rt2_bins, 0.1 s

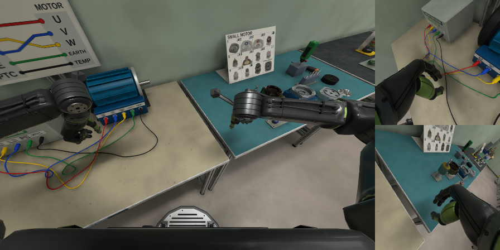R 455 -194 143, 5 6 -100, 78 -62 0, 21, tips 15 28 124, 24 65 125, 6 65 125, -10 40 66, -21 39 60. L 390 352 169, 24 -13 -96, 21 -96 18, 21, tips 15 -29 124, 24 -64 125, 7 -65 126, -10 -40 66, -22 -39 60. Base. Head 0 52. Camera 98 1 584, 62 0 -79, 0 -100 0

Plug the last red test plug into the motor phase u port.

1 128 128 128 128 128 128 198 128 128 128 128 128 128 128 128 128 128 128 128 128 128 128 128 128 128 128 128 128 200 128 128 128 128 128 128 128 128 128 128 128 128 128 128 128 128 128 128 128 128
